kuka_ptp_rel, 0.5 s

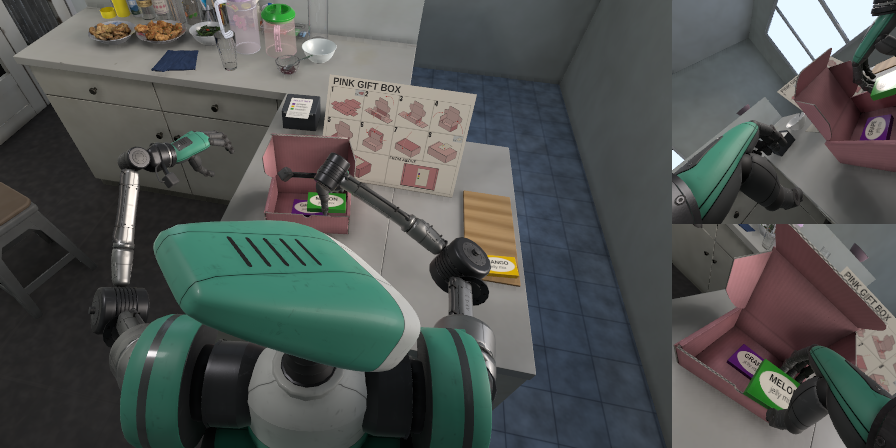R joints 89 18 -62 93 41 -95 58, 606 9 912, 0 0 -100, 100 4 0, 53, tips 16 12 124, 21 79 125, 4 80 125, -13 80 122, -27 75 109. L joints 60 42 -9 79 87 -67 -40, 683 296 962, 40 -36 -84, -62 57 -54, 65, tips 15 -7 124, 21 -87 125, 4 -87 125, -13 -88 122, -27 -88 110. Torso joints 146. Base. Camera -115 -34 1672, 64 1 -76, 5 -100 2

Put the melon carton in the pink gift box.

R: PTP_REL {A1 2.66, A2 -12.40, A3 -2.17, A4 -20.97, A5 -3.74, A6 6.91, A7 -2.25}
R: GRIP(37.7)
L: PTP_REL {A1 -0.08, A2 0.06, A3 0.01, A4 0.27, A5 -0.05, A6 0.03, A7 0.18}
